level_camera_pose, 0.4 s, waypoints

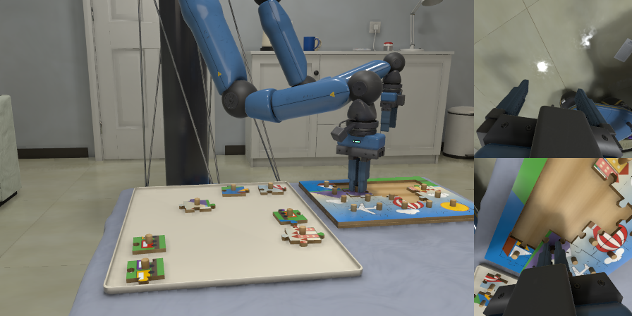R 279 291 930, 0 100 0, 80 0 -60, 11. L 551 249 1519, 0 100 0, -53 0 -85, 94. Base. Camera 322, 0 24 97, 100 0 0
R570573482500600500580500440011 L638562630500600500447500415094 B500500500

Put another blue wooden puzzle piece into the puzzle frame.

R569574483500600500580500440000
